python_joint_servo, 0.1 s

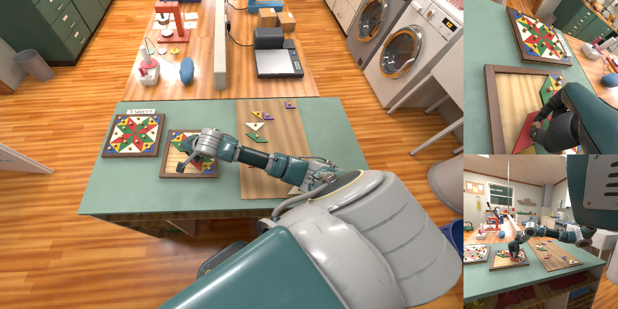R joints 14 34 -38 110 18 -66 29, 485 -95 48, 0 -1 -100, 96 28 -1, 1, tips 15 34 125, 16 57 126, 7 44 68, -10 41 60, -21 40 55. Torso joints 851. Base. Head -32 60. Camera 109 -39 695, 42 -26 -87, -52 -85 0
arm.servo_j([0.246, 0.587, -0.664, 1.921, 0.314, -1.149, 0.504])
arm.gripper.move(0.001)
arm.move_thumb(0.015, 0.034, 0.125)
arm.move_index(0.016, 0.057, 0.126)
arm.move_middle(0.007, 0.044, 0.068)
arm.move_ring(-0.010, 0.041, 0.060)
arm.move_little(-0.021, 0.040, 0.055)
torso.move(0.851)
base.move(0.000, 0.000, 0.000)
head.move(-0.551, 1.052)

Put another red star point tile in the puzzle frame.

arm.servo_j([0.238, 0.566, -0.660, 1.912, 0.277, -1.163, 0.538])
arm.gripper.move(0.000)
arm.move_thumb(0.016, 0.038, 0.123)
arm.move_index(0.017, 0.052, 0.125)
arm.move_middle(0.007, 0.044, 0.069)
arm.move_ring(-0.010, 0.041, 0.061)
arm.move_little(-0.021, 0.040, 0.054)
